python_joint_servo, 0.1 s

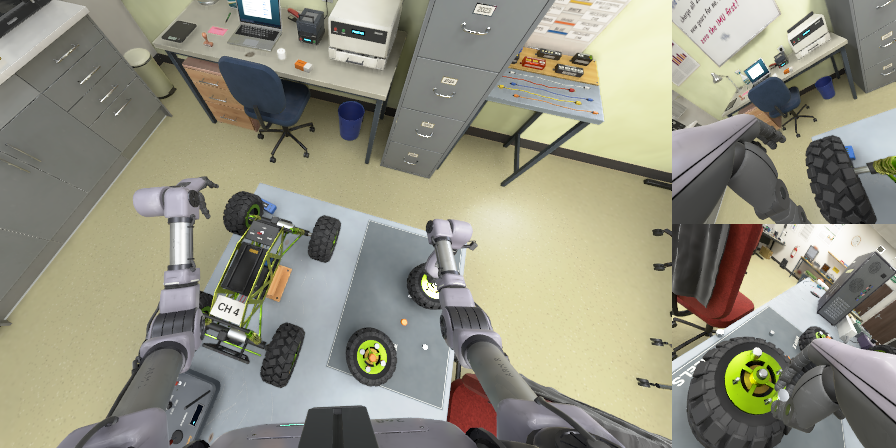R joints 17 13 57 21 -111 -167, 341 -385 883, 0 0 -100, -94 35 0, 10, tips 15 33 124, 21 59 125, 5 59 125, -12 42 56, -28 39 52. L joints 21 22 82 23 -67 -3, 593 424 1073, 0 0 -100, -100 0 0, 96, tips 15 12 123, 26 -105 124, 5 -106 125, -16 -106 122, -40 -102 103. Torso joints 686. Base. Camera 216 -2 1773, 36 -1 -93, -4 -100 0
right.servo_j([0.300, 0.230, 0.989, 0.370, -1.932, -2.909])
right.gripper.move(0.010)
right.move_thumb(0.015, 0.033, 0.124)
right.move_index(0.021, 0.059, 0.125)
right.move_middle(0.005, 0.059, 0.125)
right.move_ring(-0.012, 0.042, 0.056)
right.move_little(-0.028, 0.039, 0.052)
left.servo_j([0.375, 0.378, 1.434, 0.396, -1.174, -0.054])
left.gripper.move(0.096)
left.move_thumb(0.015, 0.012, 0.123)
left.move_index(0.026, -0.105, 0.124)
left.move_middle(0.005, -0.106, 0.125)
left.move_ring(-0.016, -0.106, 0.122)
left.move_little(-0.040, -0.102, 0.103)
torso.move(0.686)
base.move(0.000, 0.000, 0.000)

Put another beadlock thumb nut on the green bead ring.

right.servo_j([0.318, 0.230, 0.917, 0.359, -1.882, -2.933])
right.gripper.move(0.000)
right.move_thumb(0.017, 0.048, 0.119)
right.move_index(0.021, 0.052, 0.122)
right.move_middle(0.005, 0.052, 0.122)
right.move_ring(-0.011, 0.042, 0.057)
right.move_little(-0.027, 0.039, 0.052)
left.servo_j([0.376, 0.378, 1.434, 0.396, -1.174, -0.055])
